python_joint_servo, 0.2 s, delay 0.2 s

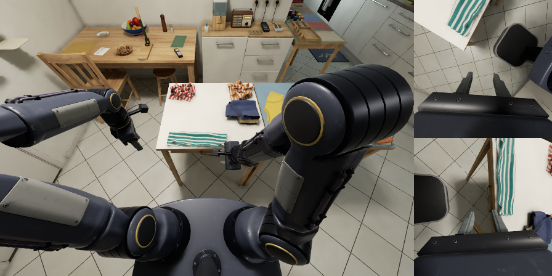R joints -55 34 -42 141 -52 -14 -23, 358 -75 946, 39 27 -88, 91 2 41, 40. L joints -1 6 -7 114 -19 58 -60, 368 280 1054, 1 -5 -100, -89 -45 2, 47. Torso joints 570. Base. Head 0 56. Camera 43 1 1572, 56 0 -83, 0 -100 0
right.servo_j([-0.954, 0.590, -0.726, 2.453, -0.912, -0.238, -0.403])
right.gripper.move(0.040)
left.servo_j([-0.011, 0.113, -0.123, 1.990, -0.330, 1.020, -1.041])
left.gripper.move(0.047)
torso.move(0.570)
base.move(0.000, 0.000, 0.000)
head.move(-0.001, 0.979)

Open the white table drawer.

right.servo_j([-0.996, 1.106, -0.790, 2.444, -0.461, -0.822, -0.630])
right.gripper.move(0.038)
left.servo_j([-0.040, 0.202, -0.139, 1.984, -0.370, 0.952, -0.802])
